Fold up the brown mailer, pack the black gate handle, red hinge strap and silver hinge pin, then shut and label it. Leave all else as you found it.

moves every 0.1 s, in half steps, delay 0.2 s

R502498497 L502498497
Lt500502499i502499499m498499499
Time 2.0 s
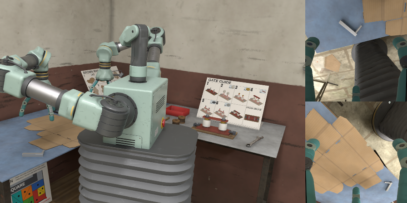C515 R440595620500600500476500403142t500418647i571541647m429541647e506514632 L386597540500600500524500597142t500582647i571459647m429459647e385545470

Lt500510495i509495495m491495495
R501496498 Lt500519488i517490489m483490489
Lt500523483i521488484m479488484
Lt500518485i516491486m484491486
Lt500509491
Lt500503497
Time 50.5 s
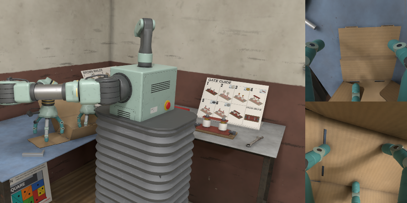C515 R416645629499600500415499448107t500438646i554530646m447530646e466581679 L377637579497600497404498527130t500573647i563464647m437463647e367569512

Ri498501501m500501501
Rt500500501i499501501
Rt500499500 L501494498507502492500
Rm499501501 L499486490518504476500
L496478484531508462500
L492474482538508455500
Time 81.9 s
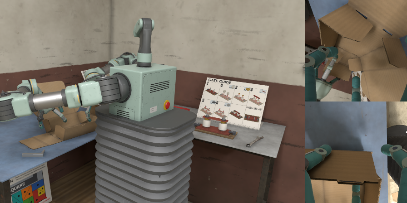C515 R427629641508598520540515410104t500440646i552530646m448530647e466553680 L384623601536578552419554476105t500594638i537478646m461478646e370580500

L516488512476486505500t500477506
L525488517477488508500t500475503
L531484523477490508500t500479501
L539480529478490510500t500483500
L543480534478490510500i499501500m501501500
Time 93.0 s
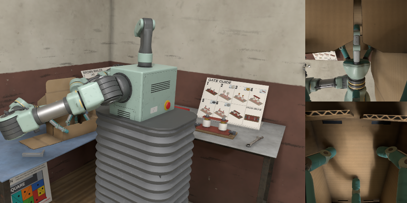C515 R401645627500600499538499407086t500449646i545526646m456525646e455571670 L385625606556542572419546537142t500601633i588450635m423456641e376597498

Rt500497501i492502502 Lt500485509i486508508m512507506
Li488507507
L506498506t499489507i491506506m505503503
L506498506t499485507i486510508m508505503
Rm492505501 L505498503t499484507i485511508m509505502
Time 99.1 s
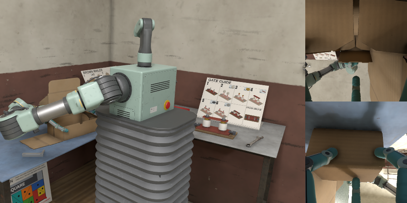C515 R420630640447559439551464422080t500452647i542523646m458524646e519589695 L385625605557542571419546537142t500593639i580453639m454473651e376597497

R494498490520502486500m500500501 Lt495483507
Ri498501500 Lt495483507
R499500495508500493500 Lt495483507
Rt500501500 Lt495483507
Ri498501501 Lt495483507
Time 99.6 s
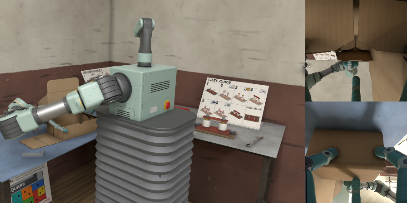C515 R419630639451567445548468418081t500452647i543523646m458524646e514586696 L384625605556542571419546537142t500593639i580453639m454473651e376597497

Lt495483507
Lt497491504i490513506
Ri498501500m501500501 Lt500499500i499501501
Lt500501500i501500499m499499500
Ri497502500 Lt500502500i502499499m497498501
Rm502500500 Lt500502500i502500499m496498501
Lt500504497i506497496m487493499
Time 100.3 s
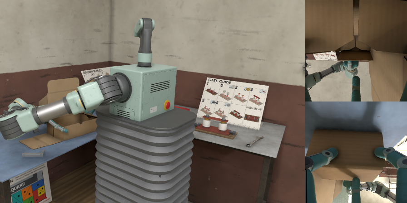C515 R419630639451568445548468418081t500452647i542524647m458524647e513585696 L384625605557542571419546537142t500595638i582451637m454473651e376597497

R501498498m502499499 Lt500509493i513494492m470483489
Ri498500499 Lt500514486i514493490m461478481
Lt500514485i510496491m467481480
Ri499499500 Lt500505494i503499496m480488485
Ri500499500 Lt500503497i498501501m490494492
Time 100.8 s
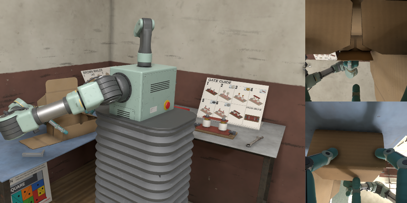C515 R419630639451568445548468418080t500452647i541525647m459524647e513585696 L385625605557542571419546537142t500606630i596444628m426457644e376597497

Rm500499500 Li498501501
L505498503i498501500m498499498
L512496511500502500500t500503497i499500499
L514496515500504500500t500504497i499500498
Li499500497
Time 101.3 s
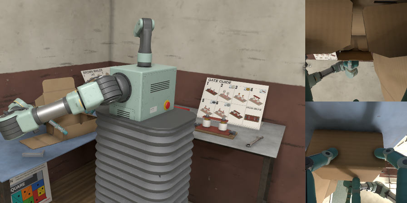C515 R419630639451568445548468418079t500452647i541524646m459524647e513585696 L384625605557541571419546537142t500608628i596445629m405445629e376597497

Ri499501500 Li500499495
Rt500499500 L507496504t500503497i502498493
Rt500499500 Li503497491
Rm500501500 Li504496490
R499500495505502496500t500501500i499502501 Li505496489
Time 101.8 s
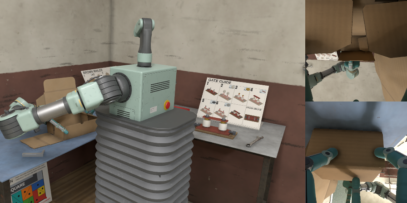C515 R419630639452568445548468418079t500452647i542523646m459523647e514585696 L386625607558542570420546539142t500609627i597445629m404445629e375597499

R499500495517502487500t500501500 Li505496488
R497502494529504478500 Li505497488
R493502492538504471500e418444499 Lt500503496i500500498
R493504489540504467500 Li495503505
R493506489543504465500i500499500 Lt500502497i494504506
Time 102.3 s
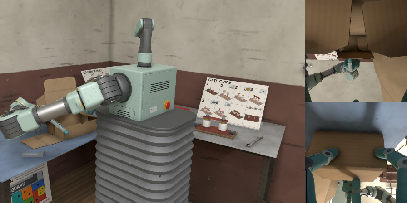C515 R419631639456575451545472415080t500452647i541525647m459525646e509582696 L386625607558542570420546539142t500609627i602441622m404445629e375597499

R493508489543504465500m500499500 Li495504505
R494508490543502465500 Li496503502
R495506493538502471500i500500499m500499500 Li497502500
R499504495524502482500 Lt500504496i497501499
Lt500505495i499500496
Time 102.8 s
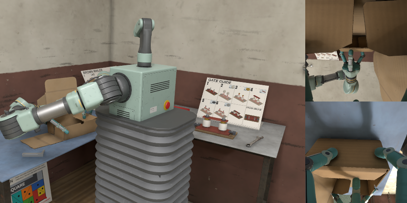C515 R418633638476594478538488408080t500452647i542524647m458524646e488570693 L386625607558542570420546539142t500608627i595445630m404445629e375597499

R503502499502500497500i499500500 Li502499493
R503500499 Lt500506494i504498496
Li510494492
Lt500507494i512493491
Li507496495
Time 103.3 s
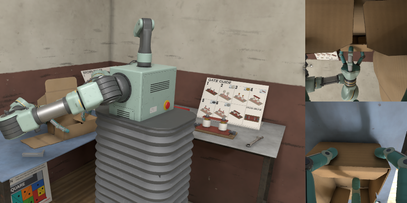C515 R418634637484598488536495407080t500452647i542524646m458524646e480566690 L386625607558542570420546539142t500607628i587450634m404445629e375597499

Li503499498
Ri500501501 L501498498t500502498i499501501
Rm501500501 L494496490t500501499i498501501
L484490479
L473478466
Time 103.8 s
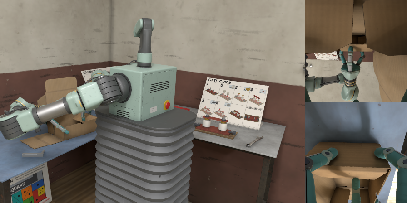C515 R418634637484598488536495407080t500452647i542524646m458524646e480566689 L386625607558541570420546539142t500609628i597445628m404445629e375597499

L469470461t500495504i495502503m505503504
L479474469493496500500t500488510i489506509m512507509
L493484484485494498500i489507508
L503494495478492499500t500487509i490506507m510506507
Ri499500500m501500500 L504496500475492499500t500488509i492505506m509505507
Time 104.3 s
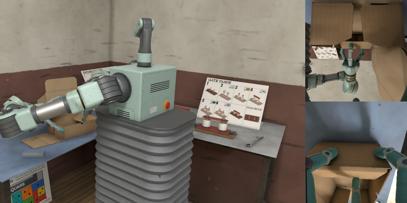C515 R418634637484598488536495407080t500452647i542524647m458524647e480566689 L381621601558542570420546538142t500604631i589448633m409448632e375594495

Ri499500499 L504498500475492499500t500489507i490506507m511506508e487466511
L506496501475490499500t500490506i490505506m510506507
L506496501475490499500t500490504i490506505m511506505
Rm501500499 L506496501475490499500i491505502m510506502
L506498501477490500500t500494501i490506501m509505501
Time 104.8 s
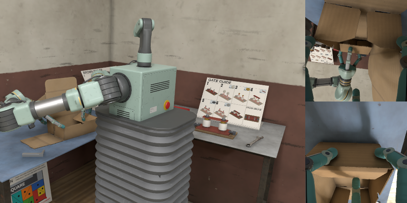C515 R418634637484598488536495407080t500452647i542524647m458524647e480566689 L381621600554553565419553524142t500586644i574457644m425457644e373588495

L504498500477488500500t500496500i489506500m511506500
L504498500477488500500t500495499i490506500m511506500
L504496500477488500500t500491500i490506500m510506500
Ri500500501 L506496501477488500500t500490500i490506500m511506500
L506496501478488501500t500491500i490506500m511506500
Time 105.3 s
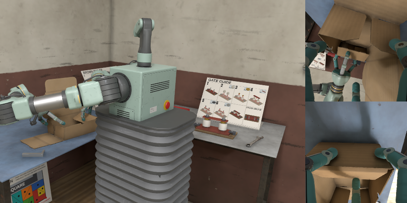C515 R418634637484598488536495407080t500452647i541524646m458524646e480566689 L381622601549564559417556508123t500575647i558466647m442466647e371582497

Rm502500500 L508496502477488503500t500492500i491505500m509505500
L508494502477486503500t500492500i496503500m504503500
L507494504477486503500t500491500i497502500m502502500
Ri500500499 L507494504477486503500t500490500m501501500
L508494507479486504500t500498500i493504500m507504500
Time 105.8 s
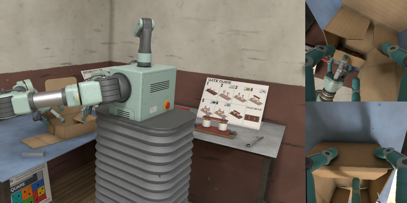C515 R418634637484598488536495407081t500452647i542524647m458524646e480566689 L382622601543574552417555491093t500560647i545474647m455474646e370578501

L509492508479486504500t500487499i478512496m522512496
Rm502499501 L511492509479486504500t500501500i499500500m501501500
L510490510479486504500t500499500i507496501m493496501
L512490511479486504500
L513488514481486505500i506497500
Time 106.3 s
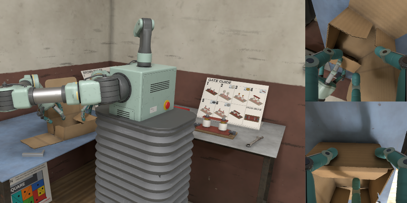C515 R418634637484598488536495407081t500452647i542524646m458524646e480566689 L383621602536582544418550473064t500547647i531482645m469482645e368573506

L515486518480486507500
L517484522480486507500
L518488524479486509500
L516492523482486508500
Rm502499499 L515500522481486510500
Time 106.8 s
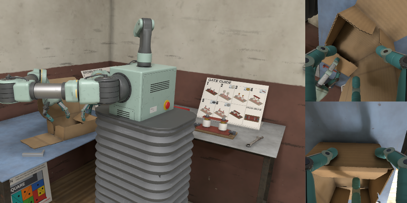C515 R418634637484598488536495407080t500452647i542524646m458524647e480566689 L385619605529590534420542458084t500550647i543475647m457475647e367567514

L514508520482486508500
L515516518482486508500
L514524515483486509500
L514530515482486511500
L513536514482486511500
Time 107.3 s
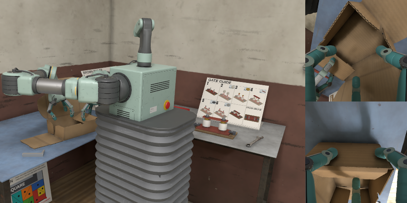C515 R418634637484598488536495407080t500452647i542524646m459524646e480566689 L388620610520595523423530444084t500550647i543475647m457475647e367563526

Rt500501499 L511540513482486511500
L510542510484484512500
L510544510484484512500
Rm502499500 L511544509484484512500
L510544510484484512500
